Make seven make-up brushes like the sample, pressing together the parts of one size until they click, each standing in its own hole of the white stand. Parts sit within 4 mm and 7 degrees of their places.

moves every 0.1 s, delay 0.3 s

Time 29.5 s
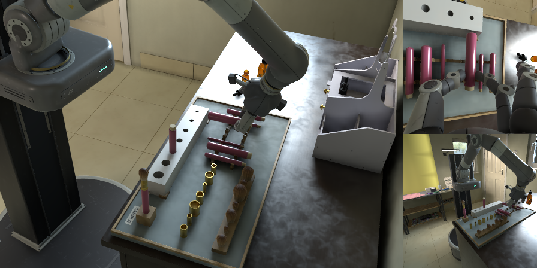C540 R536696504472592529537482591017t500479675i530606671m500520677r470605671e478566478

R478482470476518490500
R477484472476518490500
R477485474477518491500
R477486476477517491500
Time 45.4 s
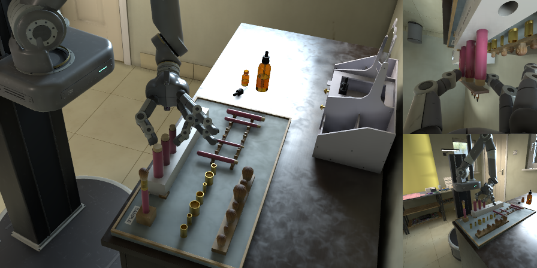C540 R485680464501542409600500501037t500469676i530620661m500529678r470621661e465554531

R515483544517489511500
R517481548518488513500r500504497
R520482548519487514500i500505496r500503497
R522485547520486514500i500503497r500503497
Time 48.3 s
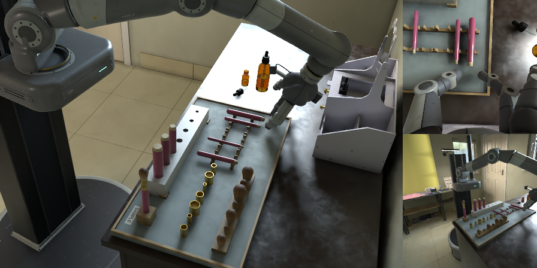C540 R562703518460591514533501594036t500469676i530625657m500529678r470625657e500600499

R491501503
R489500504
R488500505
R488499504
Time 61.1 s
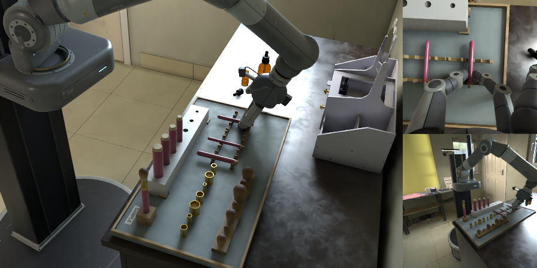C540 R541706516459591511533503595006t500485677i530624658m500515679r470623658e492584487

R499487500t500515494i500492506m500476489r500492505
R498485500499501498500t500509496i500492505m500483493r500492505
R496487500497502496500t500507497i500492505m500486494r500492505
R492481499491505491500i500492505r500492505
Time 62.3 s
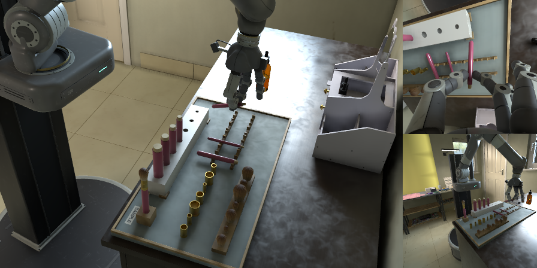C540 R531686514494598483555518582005t500485676i530599675m500514678r470597675e468551500

R474489498481510482500
R473490498481511481500
R472493498480512480500
R471496497478513479500
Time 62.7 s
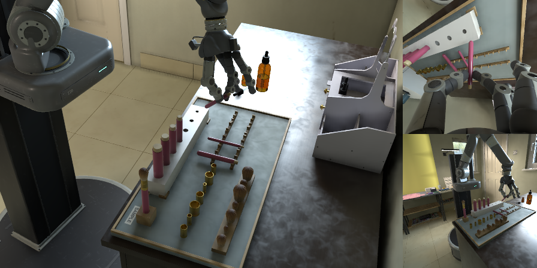C540 R521680512516589457573519566005t500486676i530597676m500514678r470594676e453542515

R472499498478512480500
R476503499481510482500
R482506498486507487500
R490507499492504493500
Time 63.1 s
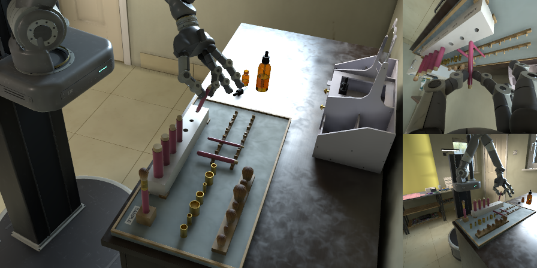C540 R508676510529565430588510546005t500486676i530594676m500514678r470594676e450544531

R496505499496502497500
Rt500514494i500499500m500477489
Rt500509497m500484494r500499501
Rt500507497m500486494
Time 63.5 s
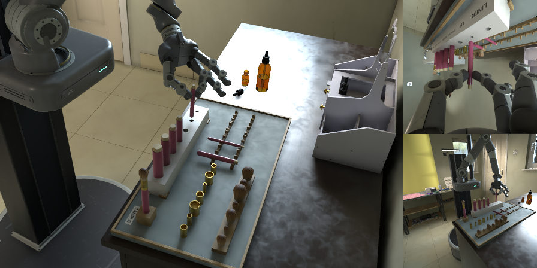C540 R500677509532544416593500536005t500486676i530594676m500514678r470594676e455553546

hold
Rt500508497i500501500
Rr500501499
hold
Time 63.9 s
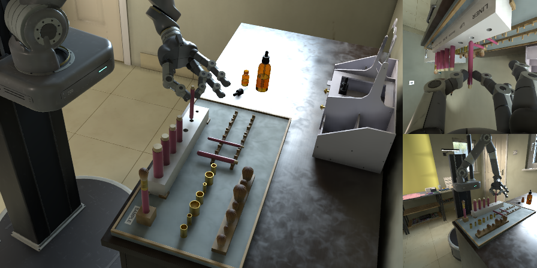C540 R500678509532542415594500535006t500485676i530593676m500514679r470594677e456554547

hold
R500501500501500500500
R500503500
R500505500501500499500
R500508500502500499500
R499510499
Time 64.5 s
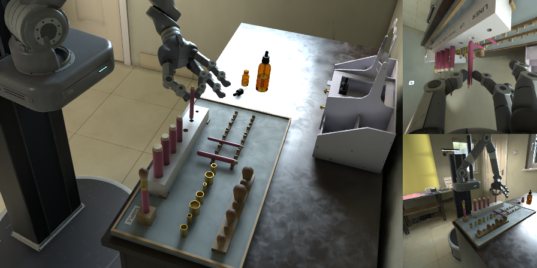C540 R500678509532543415594500535006t500485676i530594676m500514678r470595676e456555547

R499513499
R500514500
R500515500
R500512500
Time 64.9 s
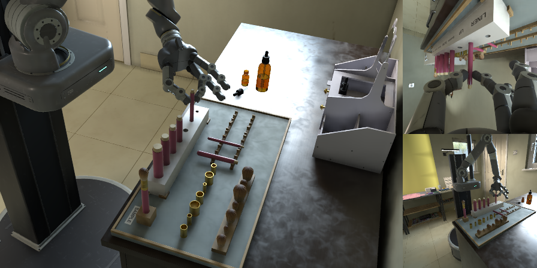C540 R500682509532544416594498535006t500485676i530594676m500514678r470595676e459557548

R500508500
R500504500
hold
hold
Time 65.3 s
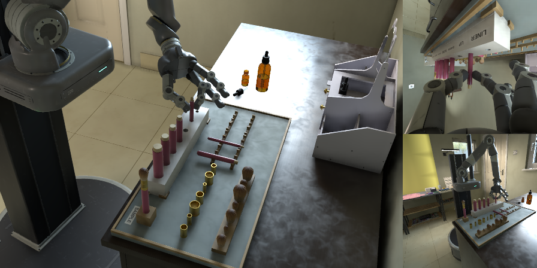C540 R500687509532544416594498535006t500485676i530594676m500514678r470595676e462561550

Rt500508497m500487495
Rt500503499m500494498
Rt500499500m500501500
Rt500498500m500502500
Rt500497500m500503500
Rt500496500m500503500
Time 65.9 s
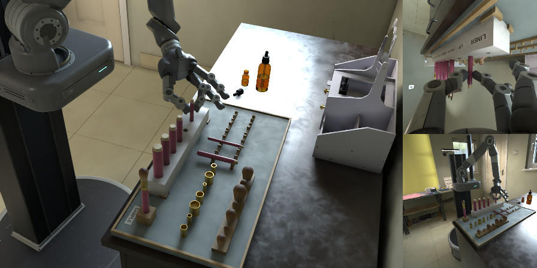C540 R500688509532544416594498535007t500484676i530594676m500514679r470595676e462562551

Rt500495500i500511494m500504500r500511494
Ri500517491m500503499r500520489
Ri500517491r500520488
Ri500516490r500515490
Ri500514489r500512491
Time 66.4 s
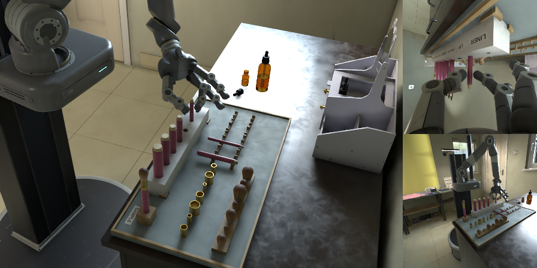C540 R500688509532544416594498535015t500480676i530596676m500518679r470596675e462562551

R501500497502499502500i500511491
R502501493505497505500i500507494r500506495
R504502486510494511500i500504497r500503497
R507503479516491516500
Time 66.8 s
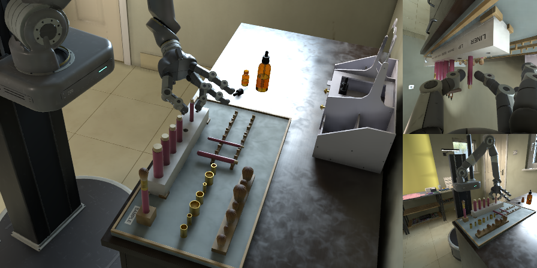C540 R500688509532544416594498535019t500478676i530617663m500520678r470618662e462562551

R511504478519489519500
R513504481519489520500
R516503487518490519500
R517503491516491516500
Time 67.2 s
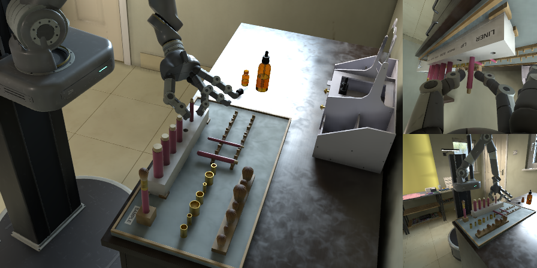C540 R502690504531561427590507544019t500478676i530625657m500520678r470624657e461553537

R517503494515491514500
R516503494514492514500
R516503494513492513500
R516504494513493513500
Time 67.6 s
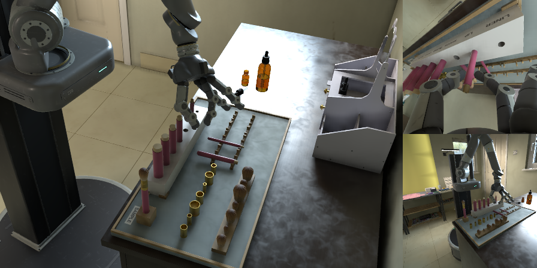C540 R508692498520584450578518561019t500478676i530625657m500520678r470624657e457544517

R516504495514493514500
R517505494514492515500
R517505494514491515500
R518506494515491516500
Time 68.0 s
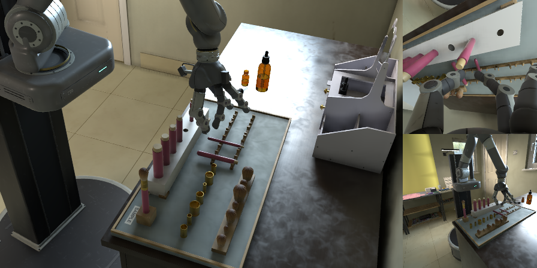C540 R515694496506595470565519573019t500478676i530625657m500520678r470624657e460545502

R520506494517490517500
R521507494518490518500
R519510494516491517500
R515513496513492513500
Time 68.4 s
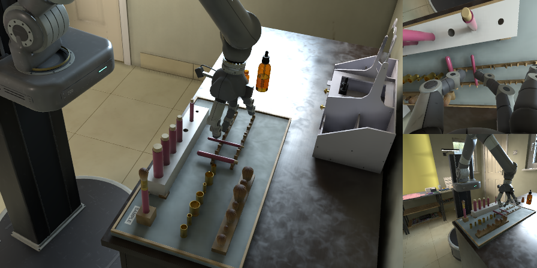C540 R523696494486599490551516585019t500478676i530625657m500520678r470624657e468554484

R509512498508495508500
R503509499503498504500
hold
R500501501
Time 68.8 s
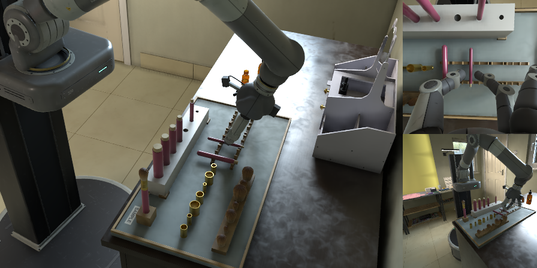C540 R531700491461592511534503594019t500478676i530625657m500520678r470624657e482576471

R500500500
hold
hold
R500502500t500502499m500499500
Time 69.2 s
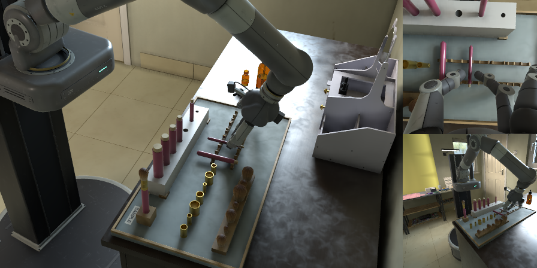C540 R532702491459591512533503594019t500478676i530625657m500520678r470624657e484578471

R500505500t500504499m500496499r500500501
R500507500t500509497i500497503m500489496r500497503
R501508499t500503499i500499500m500496499r500500501
R501507499t500499500i500500499m500502501
R500505500i500502498
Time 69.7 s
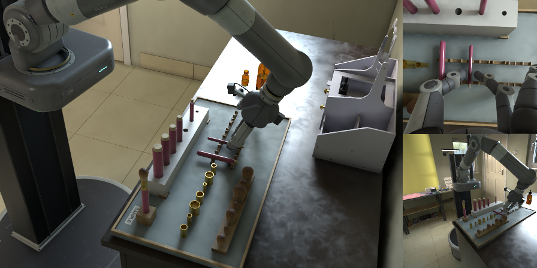C540 R532704491459591512533503594015t500480676i530625657m500518677r470625657e484578471

Rt500497501r500501499
hold
Rt500498501
Rm500502501
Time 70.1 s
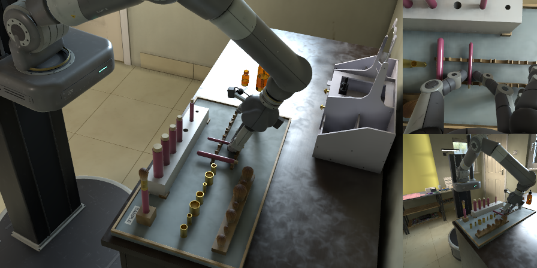C540 R532706491459591512533503594012t500481675i530625657m500517677r470624657e485580471

Rt500502501m500498501
Rt500503501m500497501
Rt500504500m500496500
Rt500505500m500495500
Rt500506500m500494500
Rm500495500
Rt500501499m500498499
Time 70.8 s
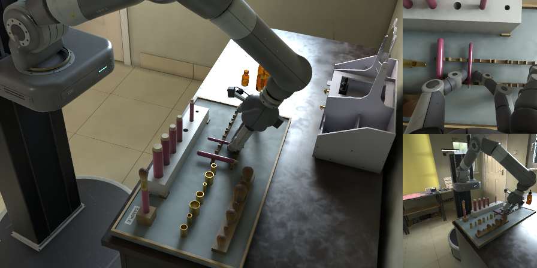C540 R532706491459591512533503594010t500482676i530625657m500516678r470625657e485580471

Rt500506497i500498502m500490496r500497502
Rt500512494i500493506m500482491r500493506
Rt500516492m500476488r500493506
R500500500i500492506r500492506
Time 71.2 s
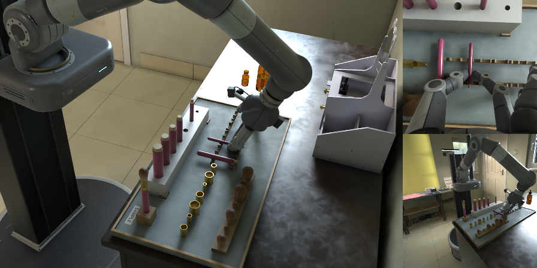C540 R532706491459591512534503594005t500484677i530625657m500513679r470625657e485580471

R500494500i500492506r500492506
R500487500t500513495i500492506m500480491r500492506
R498486501498501498500t500514494i500492505m500478489r500492505
R496487503496502496500i500492505r500492505
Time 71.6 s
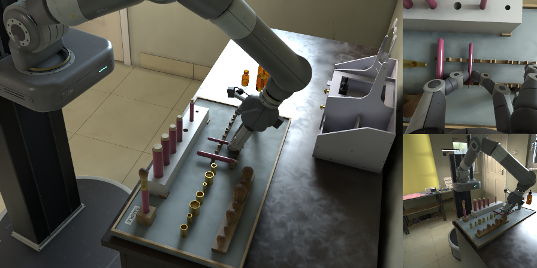C540 R532706491459591512533503594002t500486675i530618663m500512678r470618662e485580471

R493482508491505491500t500510496i500492505m500484493r500492505
R491476513486508485500t500506498i500492505m500490496r500492505
R488472516483510482500t500508497i500492505m500488495r500492505e464448532
R487473516482511481500t500510496i500494503m500484493r500493504e462452539
